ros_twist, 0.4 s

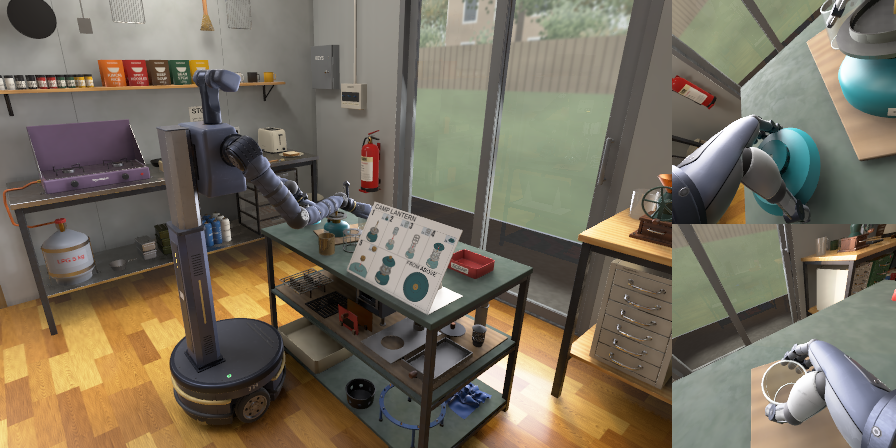R 722 -171 818, 53 50 -68, 69 -73 0, 64, tips 15 8 124, 21 86 126, 4 88 125, -13 87 122, -28 83 109. L 545 61 765, 0 0 -100, -100 -1 0, 96, tips 15 21 118, 21 -109 123, 4 -110 124, -12 -107 121, -28 -103 103. Base. Camera -606 -1650 1503, 57 74 -35, 79 -61 -1

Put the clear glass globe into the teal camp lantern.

right_twist: {linear: {x: 0.002, y: -0.001, z: 0.087}, angular: {x: 0.00, y: 0.00, z: 0.00}}
right_gripper: {position: 0.049}
right_thumb: {thumb_x: 0.000, thumb_y: 0.000, thumb_z: 0.000}
right_index: {index_x: 0.000, index_y: 0.000, index_z: 0.000}
right_middle: {middle_x: 0.000, middle_y: 0.000, middle_z: 0.000}
right_ring: {ring_x: 0.000, ring_y: 0.000, ring_z: 0.000}
right_little: {little_x: 0.000, little_y: 0.000, little_z: 0.000}
left_twist: {linear: {x: 0.000, y: 0.000, z: 0.000}, angular: {x: 0.00, y: 0.00, z: 0.00}}
left_gripper: {position: 0.096}
left_thumb: {thumb_x: 0.000, thumb_y: 0.000, thumb_z: 0.000}
left_index: {index_x: 0.000, index_y: 0.000, index_z: 0.000}
left_middle: {middle_x: 0.000, middle_y: 0.000, middle_z: 0.000}
left_ring: {ring_x: 0.000, ring_y: 0.000, ring_z: 0.000}
left_little: {little_x: 0.000, little_y: 0.000, little_z: 0.000}
cmd_vel: {linear: {x: 0.000, y: 0.000}, angular: {z: 0.000}}
